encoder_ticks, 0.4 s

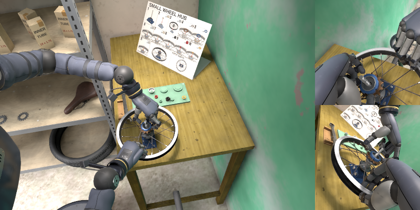R joints 26 12 -69 98 12 -42 19, 410 161 77, 18 28 -94, 51 79 34, 9, tips 15 33 124, 21 57 126, 4 58 125, -12 59 122, -28 54 109. L joints 16 56 -31 101 78 -52 -16, 475 262 102, -13 -19 -97, -79 61 -2, 30, tips 16 -16 107, 16 -78 108, 6 -44 71, -10 -41 61, -22 -40 56. Torso joints 778. Base. Camera 475 -289 897, 6 63 -77, 98 -17 -6
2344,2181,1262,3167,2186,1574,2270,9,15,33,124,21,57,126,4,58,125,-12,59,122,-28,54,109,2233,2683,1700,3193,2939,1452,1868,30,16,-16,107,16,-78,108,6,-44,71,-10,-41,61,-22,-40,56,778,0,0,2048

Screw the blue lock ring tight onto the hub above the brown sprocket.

2343,2180,1262,3166,2185,1574,2270,0,17,54,116,20,44,120,4,52,122,-12,55,120,-28,54,109,2058,2574,1840,3368,2392,1379,2533,30,16,-17,107,16,-78,108,6,-43,74,-10,-41,64,-21,-39,59,778,0,0,2048
